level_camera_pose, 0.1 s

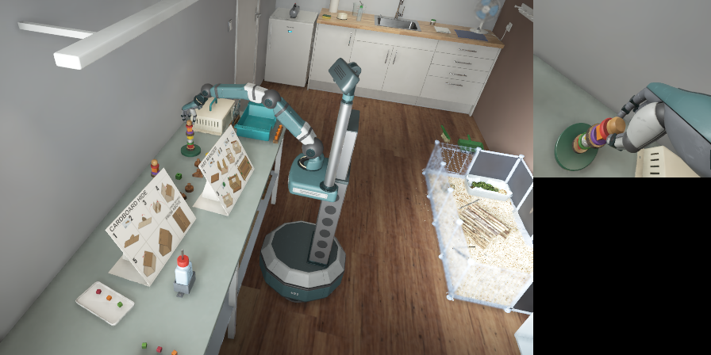R -361 1086 1927, 0 100 -1, -95 0 32, 19, tips 14 23 125, 17 70 125, 7 44 70. Base. Camera 2074, 5 60 80, 100 -8 0
R410771732500600499405500532019t500500500i500500500m500500500 B500500500

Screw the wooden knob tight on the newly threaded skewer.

R410771732500600499405500532013t484506500i514494500m500500499
